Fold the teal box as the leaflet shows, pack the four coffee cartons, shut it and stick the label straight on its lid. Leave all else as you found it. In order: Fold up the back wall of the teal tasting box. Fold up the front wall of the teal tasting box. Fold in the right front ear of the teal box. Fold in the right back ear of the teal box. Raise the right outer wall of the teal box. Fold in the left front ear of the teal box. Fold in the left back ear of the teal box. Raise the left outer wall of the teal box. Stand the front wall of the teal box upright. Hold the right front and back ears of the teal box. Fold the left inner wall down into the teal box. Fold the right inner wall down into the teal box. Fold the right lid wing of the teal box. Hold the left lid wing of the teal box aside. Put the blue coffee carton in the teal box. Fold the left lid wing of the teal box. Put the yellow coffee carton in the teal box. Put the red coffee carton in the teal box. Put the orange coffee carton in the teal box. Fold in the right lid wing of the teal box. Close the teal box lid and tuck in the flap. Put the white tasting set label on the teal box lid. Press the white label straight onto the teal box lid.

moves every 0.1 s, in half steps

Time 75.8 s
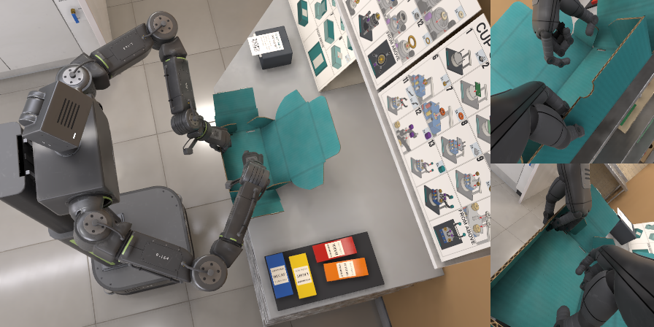C570 R499867380508600496489505599031t513509591i513570593m505537562r492533556l482533550e471823292 L476876401500600499400500504000t514466604i518456606m504458604r489462602l477461592e431813473

R466398481510514480500
R462416466509506476500
R459438448507496470500
R457454435505488466500 Lt502467480i497526486m500505497r502505498
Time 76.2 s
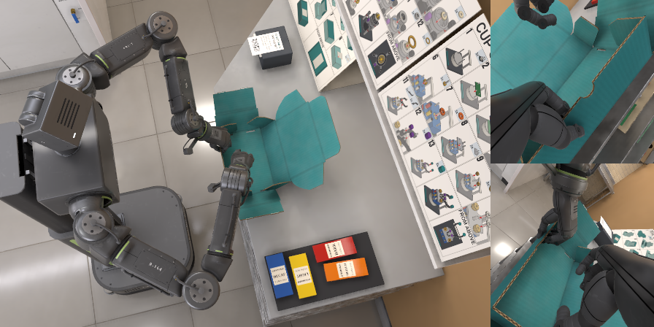C570 R493853374524597501492501600031t513509591i513569591m505537562r492533556l482533550e467816281 L476876401500600499400500504000t514466604i518456606m504458604r489462602l477461592e431813473

R456462431504484465500
R466472448501488474500
R481486472500492487500
hold
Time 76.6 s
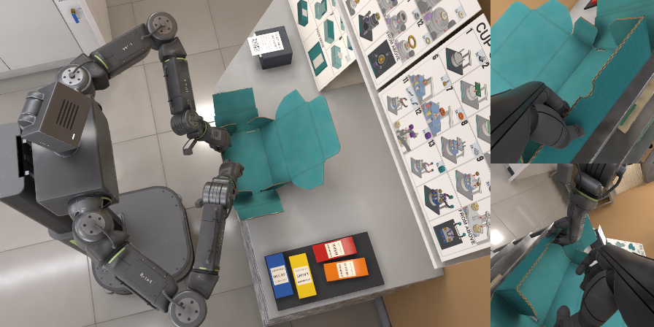C570 R489849365537593504486501599031t513509591i513569591m505537562r492533556l482533550e461813270 L475876400500600500400500504000t514466604i518456606m503458604r490462602l477461592e431813473

R497500500
hold
hold
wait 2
R494498499 L493498500
